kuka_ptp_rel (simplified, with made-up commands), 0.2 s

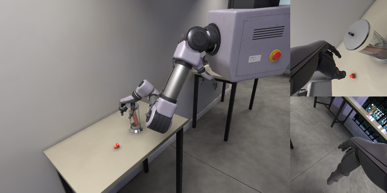R joints 55 -7 25 149 101 -49, 587 -185 134, 6 1 -100, -56 -82 -4, 96, tips 15 -12 123, 26 105 124, 5 106 125, -16 106 122, -40 102 103. L joints -23 31 115 -18 -86 52, 302 521 174, -26 34 -90, -70 -71 -7, 30, tips 15 -15 124, 23 -76 126, 5 -44 75, -11 -40 66, -27 -38 60. Torso joints 645. Base. Camera -656 560 763, 88 -16 -45, -21 -97 -8

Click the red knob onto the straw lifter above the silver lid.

R: PTP_REL {A1 -0.04, A2 0.03, A3 0.10, A4 -0.02, A5 0.04, A6 -0.06}
L: PTP_REL {A1 -3.04, A2 -0.70, A3 -5.18, A4 -5.57, A5 7.43, A6 -2.65}
L: GRIP(27.1)
L: SET_thumb({thumb_x 0.1, thumb_y -1.7, thumb_z 0.0})
L: SET_index({index_x -0.1, index_y 1.2, index_z -0.5})
